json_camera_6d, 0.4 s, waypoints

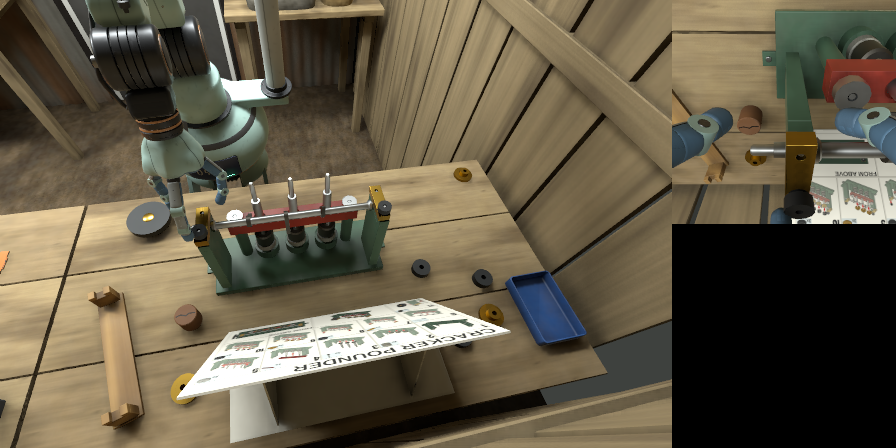R -257 -27 583, 1 75 67, 95 20 -24, 92, tips 0 -48 146, 41 24 147, -59 31 146. Base. Camera 685, 4 -57 -82
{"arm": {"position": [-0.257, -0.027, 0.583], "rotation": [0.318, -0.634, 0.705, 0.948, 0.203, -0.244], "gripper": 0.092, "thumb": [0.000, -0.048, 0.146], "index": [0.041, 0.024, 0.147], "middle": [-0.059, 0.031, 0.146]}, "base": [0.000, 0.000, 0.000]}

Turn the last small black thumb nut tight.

{"arm": {"position": [-0.230, -0.030, 0.584], "rotation": [0.317, -0.635, 0.704, 0.948, 0.204, -0.243], "gripper": 0.075, "thumb": [0.000, -0.048, 0.146], "index": [0.042, 0.025, 0.147], "middle": [-0.037, 0.017, 0.146]}, "base": [0.000, 0.000, 0.000]}
